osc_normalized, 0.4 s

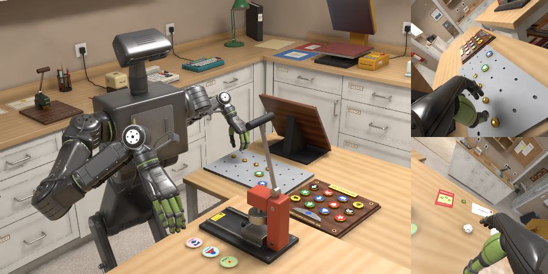R 503 -204 1115, 0 0 -100, 100 0 0, 96, tips 15 -12 123, 21 106 124, 4 106 125, -13 107 122, -28 104 102. L -98 533 882, 1 -1 -100, -99 -13 -1, 34, tips 15 -23 125, 24 -71 125, 6 -71 125, -10 -40 66, -21 -39 60. Base. Camera 1467 -764 1822, -75 53 -40, 59 80 -4

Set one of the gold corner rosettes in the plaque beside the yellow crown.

[-0.004, 0.000, 0.002, 0.000, 0.000, 0.000, -1.00, 0.000, 0.000, 0.000, 0.000, 0.000, 0.000, 0.000, 0.000, 0.000, 0.000, 0.000, 0.000, 0.000, 0.000, 0.000, -0.174, 0.025, -0.089, 0.005, 0.002, 0.047, 0.30, 0.000, 0.000, 0.000, 0.000, 0.000, 0.000, 0.000, 0.000, 0.000, 0.000, 0.000, 0.000, 0.000, 0.000, 0.000, 0.000, 0.000, 0.000]
